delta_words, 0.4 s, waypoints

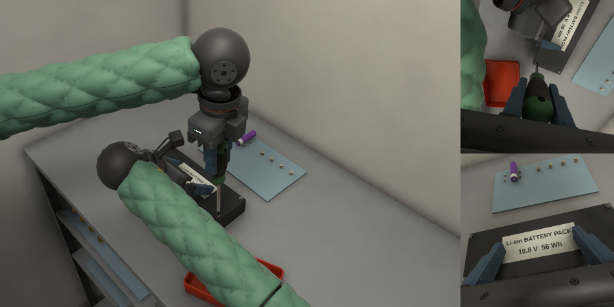R -64 642 635, 53 65 54, 72 0 -70, 100. L -4 505 540, 0 100 0, 58 0 82, 31. Base. Camera 698, 2 67 74, 100 -4 0

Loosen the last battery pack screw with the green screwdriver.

R right 1 down 7 tipnear 1 L right 1 up 7 cw 13 close 31 B500500500
